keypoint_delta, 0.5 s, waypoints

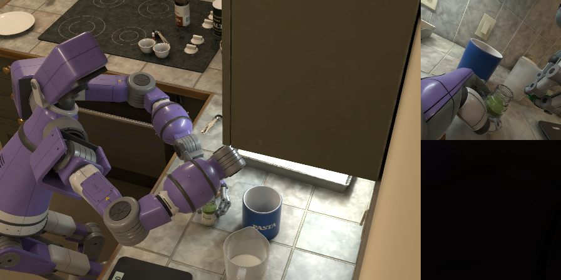R -62 1235 1154, 1 100 0, -75 0 66, 32, tips 16 21 125, 21 67 125, 4 68 125, -13 62 121. L -26 1319 1181, -18 44 -88, -98 0 20, 36, tips 15 -20 124, 21 -71 126, 3 -72 125, -12 -69 122. Camera 1370, -1 66 75, 100 2 0

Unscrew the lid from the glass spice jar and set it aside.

R446578471469501500526500502t499516497i499492498m501493498r501499500 L500501500514499497485499503t499484496i500508498m500505499r500502499
